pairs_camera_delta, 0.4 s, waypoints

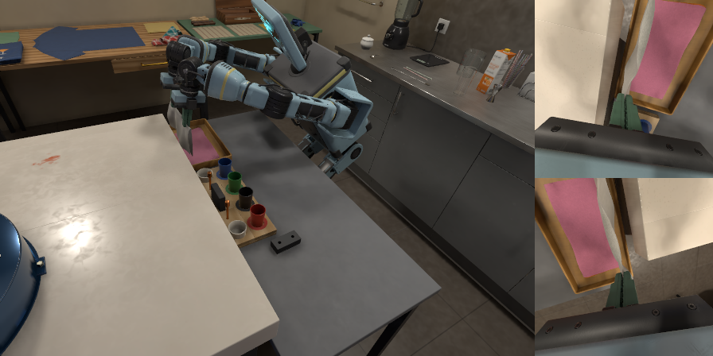R -382 -304 1286, -24 79 56, -84 11 -53, 2. L -306 -207 1182, -23 80 56, 85 -12 52, 2. Base. Camera 1604, 7 -76 -65

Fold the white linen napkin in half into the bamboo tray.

R: position x=-17 y=+22 z=+7 rotation rx=-1.0 ry=-1.2 rz=+1.3 grip=-2 | L: position x=-17 y=+21 z=+8 rotation rx=-1.1 ry=-1.4 rz=+1.6 grip=-2 | base forward=+0 left=+0 turn_left=+0.0
